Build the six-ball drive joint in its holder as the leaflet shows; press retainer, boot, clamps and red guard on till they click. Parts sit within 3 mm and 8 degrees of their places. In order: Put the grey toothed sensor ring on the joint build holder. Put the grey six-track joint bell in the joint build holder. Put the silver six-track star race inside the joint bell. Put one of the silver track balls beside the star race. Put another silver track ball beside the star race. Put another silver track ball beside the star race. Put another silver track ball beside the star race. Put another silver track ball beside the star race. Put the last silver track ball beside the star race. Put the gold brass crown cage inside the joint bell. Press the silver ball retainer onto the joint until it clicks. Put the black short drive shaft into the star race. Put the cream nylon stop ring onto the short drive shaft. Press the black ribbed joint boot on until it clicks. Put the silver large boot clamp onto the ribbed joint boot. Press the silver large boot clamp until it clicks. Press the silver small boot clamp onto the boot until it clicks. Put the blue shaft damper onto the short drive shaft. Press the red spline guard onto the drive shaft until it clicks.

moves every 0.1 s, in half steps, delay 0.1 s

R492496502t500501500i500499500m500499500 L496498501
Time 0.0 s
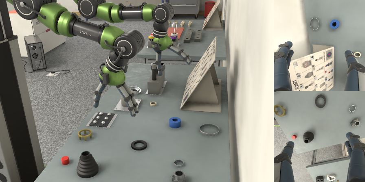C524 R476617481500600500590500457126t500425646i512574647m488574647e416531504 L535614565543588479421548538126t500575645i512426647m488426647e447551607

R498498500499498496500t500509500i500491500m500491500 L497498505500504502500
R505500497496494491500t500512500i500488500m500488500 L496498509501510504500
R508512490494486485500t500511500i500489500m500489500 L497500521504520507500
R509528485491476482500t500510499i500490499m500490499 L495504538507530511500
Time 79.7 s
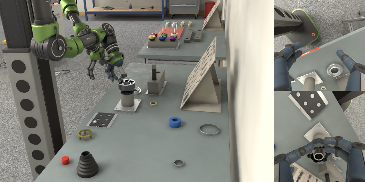C524 R467640586500600500435500576021t500480629i512518631m488518631e412576526 L441651651500600500572500569087t500553645i512449647m488449647e396548702

R421556384
R426572387
R430586394
R432594402
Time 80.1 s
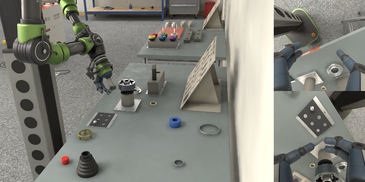C524 R457648571500600500434500576021t500480629i512518631m488518631e405573513 L441651651500600500572500569087t500553645i512449647m488449647e396548702

R436594411
R446582427
R459562444502500500500
R475538465
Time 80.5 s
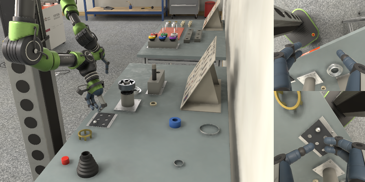C524 R447663557500600500435500576021t500480629i512518631m488518631e400569501 L441651651500600500572500569087t500553645i512449647m488449647e396548702

R487520481
hold
hold
hold
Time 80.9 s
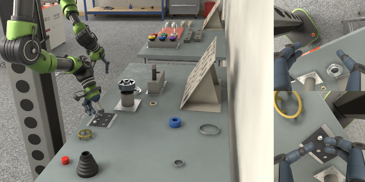C524 R445665555500600500434500576021t500480629i512518631m488518631e400569500 L441651651500600500572500569087t500553645i512449647m488449647e396548702

hold
R500512500
R500524500
R500542500
R500550500
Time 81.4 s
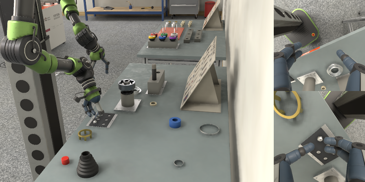C524 R445668555500600500434500576021t500480629i512518631m488518631e401569501 L441651651500600500572500569087t500553645i512449647m488449647e396548702

R500550500
R500540500
hold
hold
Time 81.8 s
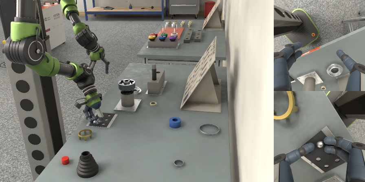C524 R445675555500600500434500576021t500480629i512518631m488518631e402570504 L441651651500600500572500569087t500553645i512449647m488449647e396548702

Rt500500501
hold
Rt500500502
hold
Rt500503502i500496500m500496500
Rt500504501i500495500m500495500
Rt500504501i500495500m500495500
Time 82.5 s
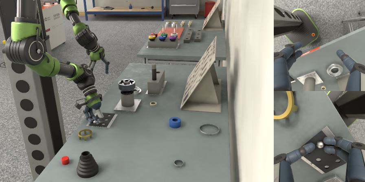C524 R445675555500600500434500576015t500483629i512516631m488515631e402571504 L441651651500600500572500569087t500553645i512449647m488449647e396548702

Rt500499501i500495500m500495500
Ri500495500m500495500
Ri500495500m500495500
Ri500500499m500495500
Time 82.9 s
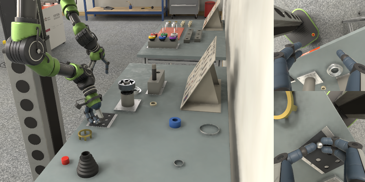C524 R445675555500600500434500576009t500484628i512511631m488510631e402571504 L441651651500600500572500569087t500553645i512449647m488449647e396548702

Rt500499501i500499500m500499500
Rt500501500i500498499m500499499
Rt500504499i500496499m500498498
Ri500496498
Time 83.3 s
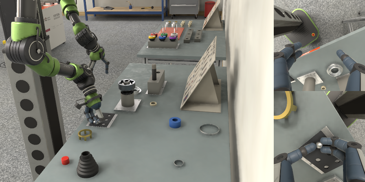C524 R445675555500600500434500576008t500485628i512510630m488509630e402571504 L441651651500600500572500569087t500553645i512449647m488449647e396548702

R500496498
R500484500t500503499m500497498
R506464507m500497499
R515442517
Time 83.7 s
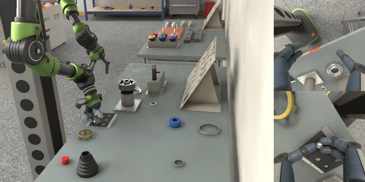C524 R445673555500600500434500576006t500485628i512510630m488508630e402570504 L441651651500600500572500569087t500553645i512449647m488449647e396548702

R532422537
R547406554
R563398569
R571398575
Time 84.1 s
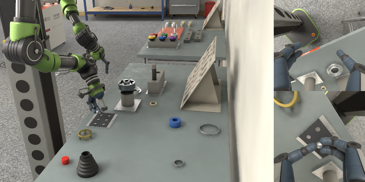C524 R450662561500600500434500576006t500485628i512510630m488508630e401570504 L441651651500600500572500569087t500553645i512449647m488449647e396548702

R580400579
R584404578
R590410580
R594420579
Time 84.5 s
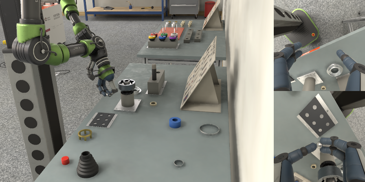C524 R464645575500600500434500576006t500485628i512510630m488508630e406574517 L441651651500600500572500569087t500553645i512449647m488449647e396548702

R600434586
R600448592
R597466597
R588482595
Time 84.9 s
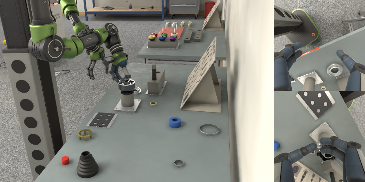C524 R479636589500600500435500576006t500485628i512510630m488508630e416576533 L441651651500600500572500569087t500553645i512449647m488449647e396548702

R569504575
R546522552
R523534527
R509536510
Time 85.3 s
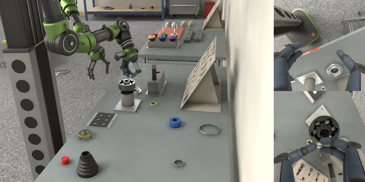C524 R488638599499600500434500576006t500485628i512510630m488508630e425575544 L441651651500600500572500569087t500553645i512449647m488449647e396548702

R500526502
hold
hold
hold
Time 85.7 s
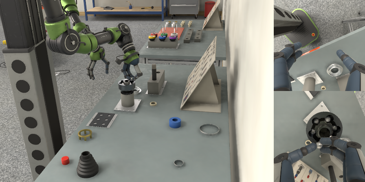C524 R489642599500600500434500576006t500485628i512510630m488508630e425575544 L441651651500600500572500569087t500553645i512449647m488449647e396548702

R500500498
hold
Ri500497499m500499500
Rt500501500i500499500
Rt500499500i500501500m500501500
